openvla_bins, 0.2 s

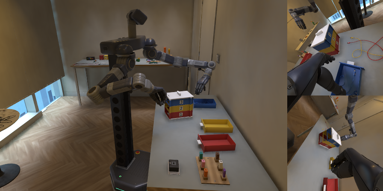R 102 49 1179, 47 84 28, 36 -47 81, 0, tips 15 42 124, 21 51 126, 5 50 125, -12 51 122, -28 53 109. L 492 -37 1680, 4 93 36, 79 -25 56, 96, tips 15 12 123, 21 -104 125, 4 -106 126, -13 -106 122, -27 -101 104. Base. Camera 1570, -4 -93 -36

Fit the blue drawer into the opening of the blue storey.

128 128 128 128 128 128 0 128 128 128 128 128 128 128 128 128 128 128 128 128 128 128 128 127 132 121 123 121 200 128 118 129 128 136 129 128 135 128 128 135 128 128 135 131 128 128 128
